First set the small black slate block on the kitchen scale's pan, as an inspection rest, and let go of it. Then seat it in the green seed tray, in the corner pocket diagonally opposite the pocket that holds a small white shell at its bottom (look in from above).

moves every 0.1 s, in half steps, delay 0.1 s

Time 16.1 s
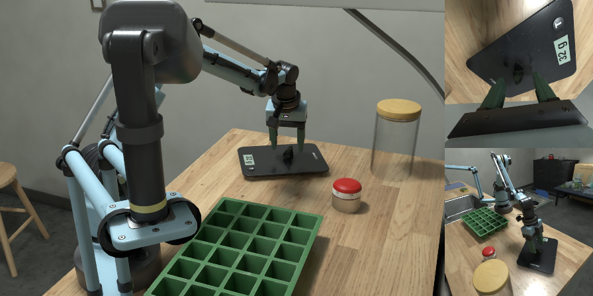C525 R538633536506598520403501524058

R505484507470486507500
R505488507472488507500
R505490505478486506500
R501494504487470502500
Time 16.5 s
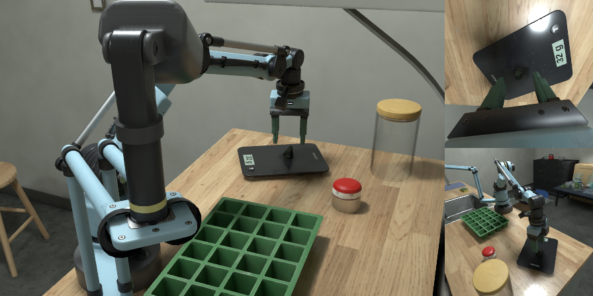C525 R539630538500600502401500515058

R500498502496452499500
R500500500500436500500
R500500500500424500500
R500500500500418500500
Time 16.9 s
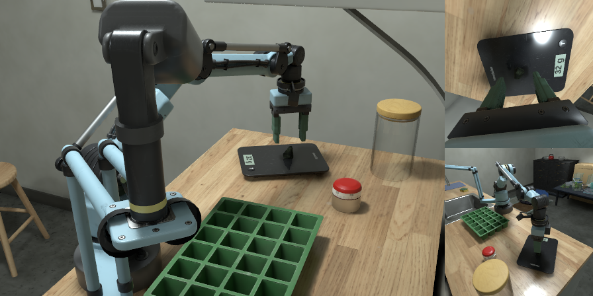C525 R539630538500600500404500473058

R500500500500418500500
R500500500500426500500
R500500500500440500500
R500500500500464500500
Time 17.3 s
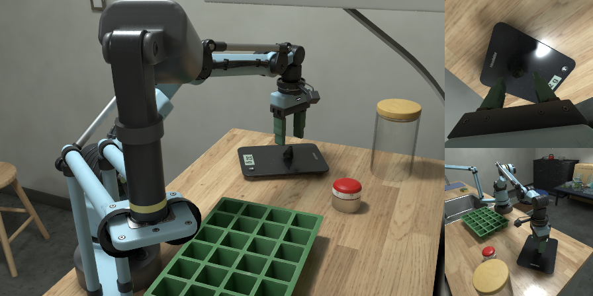C525 R538630538500600500429500429058

hold
hold
hold
R500528500500498500500
R502552500
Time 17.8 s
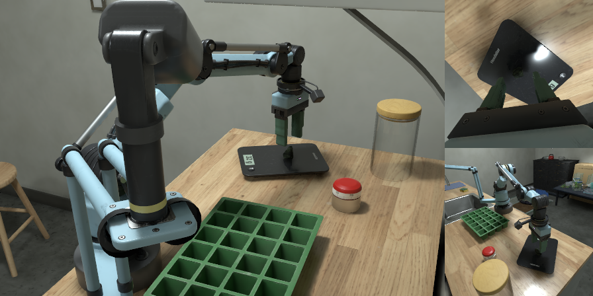C525 R539630538500600500434500425058

R502546500
R500520500
hold
hold
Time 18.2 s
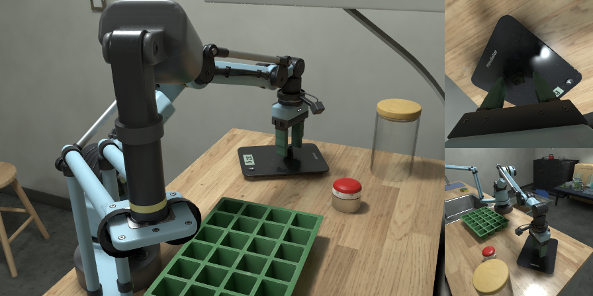C525 R539638538500600500435500424058

R500500500500500500460
R500500500500500500460
R500500500500500500460
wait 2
R500500500500500500460
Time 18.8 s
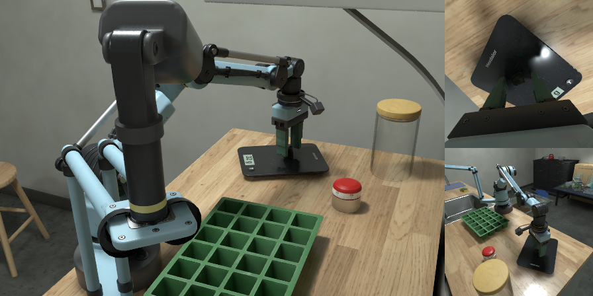C525 R539638538500600500435500424044

R500500500500500500463
hold
hold
hold
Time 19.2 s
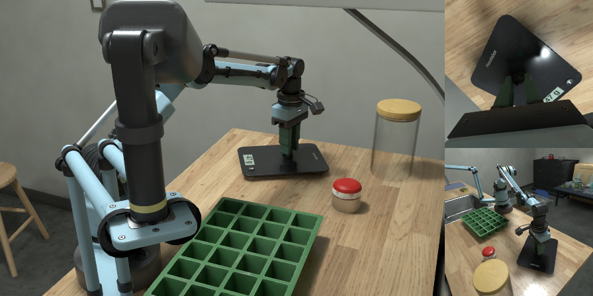C525 R539638538500600500435500424025

hold
hold
R502472490505498497500
R503444476507496493500
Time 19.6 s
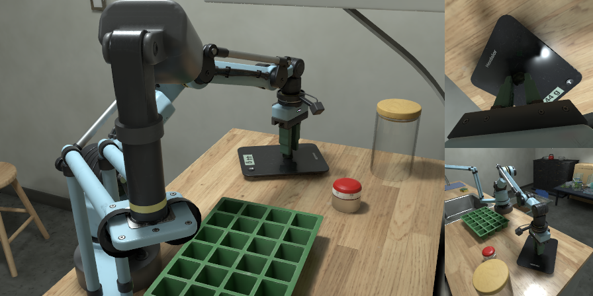C525 R539636537501600501435501424025

R501440449513494486500
R502452427518492481500
R503470407521490475500
R503484399520490471500
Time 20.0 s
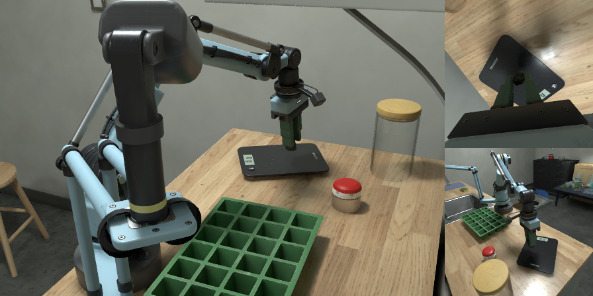C525 R539626524513598513440518422025

R502492394516490470500
R502494393512490470500
R502494391505490474500
R501496388495492483500
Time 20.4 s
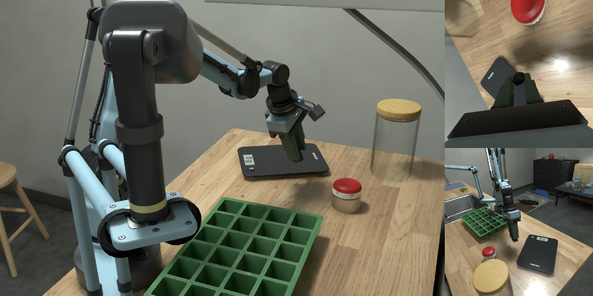C525 R539625502531592523452536420025

R497496387487492495500
R493498385478492508500
R492498382474490519500
R492498382475490526500
